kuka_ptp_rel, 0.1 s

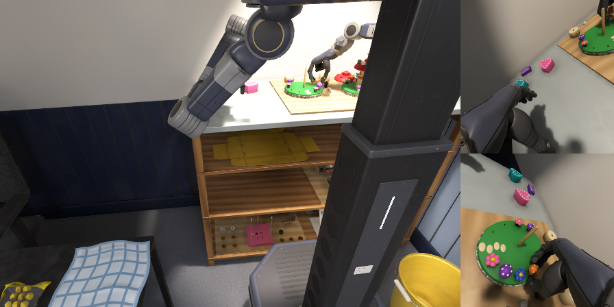R joints 43 76 -89 76 87 -52 -18, 587 -149 914, 0 0 -100, 68 74 0, 26, tips 14 26 124, 24 67 125, 6 67 125, -10 43 56, -22 42 51. L joints 71 46 -73 130 36 -98 32, 407 234 975, 0 0 -100, -100 0 0, 96, tips 15 12 123, 21 -106 124, 4 -106 125, -13 -107 122, -28 -104 102. Torso joints 585. Base. Camera -532 367 1303, 83 -8 -55, -11 -99 -3

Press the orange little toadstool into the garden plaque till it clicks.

R: GRIP(27.5)
R: SET_middle({middle_x 0.0, middle_y 0.7, middle_z 1.0})
R: SET_little({little_x -1.1, little_y -0.1, little_z -0.9})
